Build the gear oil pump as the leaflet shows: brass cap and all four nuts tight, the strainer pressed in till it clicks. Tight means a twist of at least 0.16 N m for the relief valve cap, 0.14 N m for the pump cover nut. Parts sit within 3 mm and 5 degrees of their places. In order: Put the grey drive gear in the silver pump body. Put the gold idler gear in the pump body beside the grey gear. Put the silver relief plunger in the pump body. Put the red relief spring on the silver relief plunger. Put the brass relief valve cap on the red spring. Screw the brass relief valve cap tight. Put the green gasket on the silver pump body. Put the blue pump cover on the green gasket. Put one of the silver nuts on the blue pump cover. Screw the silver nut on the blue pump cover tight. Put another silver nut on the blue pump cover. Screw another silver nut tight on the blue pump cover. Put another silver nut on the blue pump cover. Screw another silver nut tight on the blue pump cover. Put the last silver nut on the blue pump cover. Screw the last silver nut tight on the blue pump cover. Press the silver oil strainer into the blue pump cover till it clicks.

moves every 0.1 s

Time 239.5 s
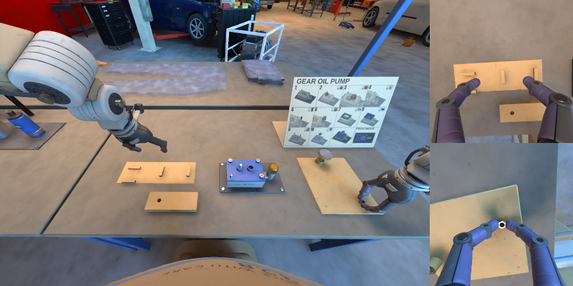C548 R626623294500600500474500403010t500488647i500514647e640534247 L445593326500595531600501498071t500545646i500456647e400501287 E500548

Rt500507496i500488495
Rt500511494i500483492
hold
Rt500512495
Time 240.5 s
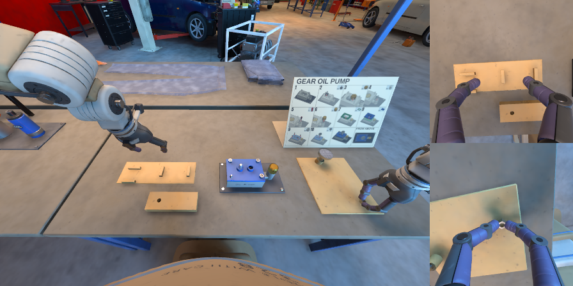C548 R625622294500600500475500403008t500489646i500513647e640533247 L445593326500595531600501498071t500545646i500456647e400501287 E500548

R482468502500486499500
R474460503500481500500
R469458504499477500500
R464461504499472500500e487462519
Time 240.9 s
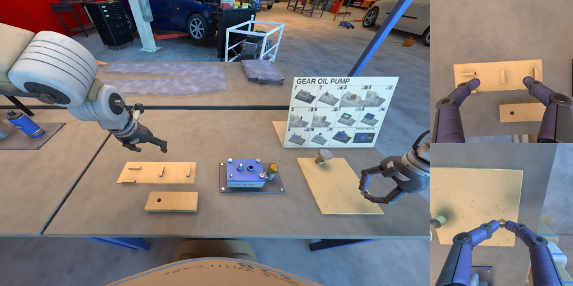C548 R617608296500600501498501400008t500489646i500513647e638526250 L445593326500595531600501498071t500545646i500456647e400501287 E500548

R460469504499469500500e484465522
R454480505499465500500e481472528
R449490507499461501500e476476533
R446496507499459501500e472479536
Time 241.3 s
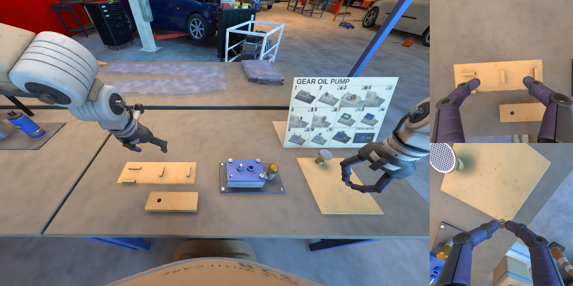C548 R596597299501600500552500415008t500489646i500513647e630513261 L445593326500595531600501498071t500545646i500456647e401501287 E500548

R444499507499457501500e467482538
R444499507500457501500e464484537
R443499507500456502500e460487535
R445499506499457502500
